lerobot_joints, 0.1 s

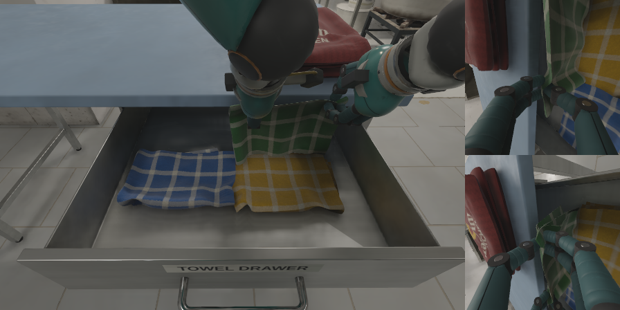R joints 57 54 -73 106 20 -59 -96, 545 -188 818, 69 5 -72, -72 2 -69, 0, tips 0 -9 145, 12 8 146, -12 7 146. L joints 103 12 -123 84 45 -53 128, 545 -35 815, 69 -2 -72, -72 -1 -69, 0, tips 0 9 144, 12 -4 147, -12 -5 146. Torso joints 489. Base. Head 0 46. Camera 189 0 1048, 70 0 -72, 0 -100 0
{"right_j1.pos": 56.6, "right_j2.pos": 54.1, "right_j3.pos": -73.2, "right_j4.pos": 106.1, "right_j5.pos": 20.4, "right_j6.pos": -59.0, "right_j7.pos": -96.4, "right_grip.pos": 0, "right_thumb_x.pos": 0.0, "right_thumb_y.pos": -9.1, "right_thumb_z.pos": 144.9, "right_index_x.pos": 11.5, "right_index_y.pos": 7.9, "right_index_z.pos": 145.6, "right_middle_x.pos": -11.5, "right_middle_y.pos": 7.0, "right_middle_z.pos": 146.2, "left_j1.pos": 103.2, "left_j2.pos": 11.5, "left_j3.pos": -123.3, "left_j4.pos": 84.4, "left_j5.pos": 44.6, "left_j6.pos": -52.6, "left_j7.pos": 128.3, "left_grip.pos": 0, "left_thumb_x.pos": 0.0, "left_thumb_y.pos": 8.9, "left_thumb_z.pos": 144.5, "left_index_x.pos": 11.5, "left_index_y.pos": -4.4, "left_index_z.pos": 147.2, "left_middle_x.pos": -11.5, "left_middle_y.pos": -5.3, "left_middle_z.pos": 146.3, "t1.pos": 488.8, "forward.pos": 0.0, "left.pos": 0.0, "turn_left.pos": 0.0, "pan.pos": 0.0, "tilt.pos": 45.9}

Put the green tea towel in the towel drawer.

{"right_j1.pos": 55.2, "right_j2.pos": 54.4, "right_j3.pos": -73.4, "right_j4.pos": 107.7, "right_j5.pos": 18.5, "right_j6.pos": -59.8, "right_j7.pos": -95.1, "right_grip.pos": 0, "right_thumb_x.pos": 0.0, "right_thumb_y.pos": 14.2, "right_thumb_z.pos": 131.5, "right_index_x.pos": 11.5, "right_index_y.pos": -8.8, "right_index_z.pos": 137.3, "right_middle_x.pos": -11.5, "right_middle_y.pos": -11.5, "right_middle_z.pos": 137.0, "left_j1.pos": 102.4, "left_j2.pos": 11.3, "left_j3.pos": -123.2, "left_j4.pos": 86.2, "left_j5.pos": 42.9, "left_j6.pos": -54.5, "left_j7.pos": 130.2, "left_grip.pos": 0, "left_thumb_x.pos": 0.0, "left_thumb_y.pos": -14.5, "left_thumb_z.pos": 131.0, "left_index_x.pos": 11.5, "left_index_y.pos": 17.2, "left_index_z.pos": 135.5, "left_middle_x.pos": -11.5, "left_middle_y.pos": 13.6, "left_middle_z.pos": 136.2, "t1.pos": 488.8, "forward.pos": 0.0, "left.pos": 0.1, "turn_left.pos": 0.0, "pan.pos": 0.0, "tilt.pos": 45.9}
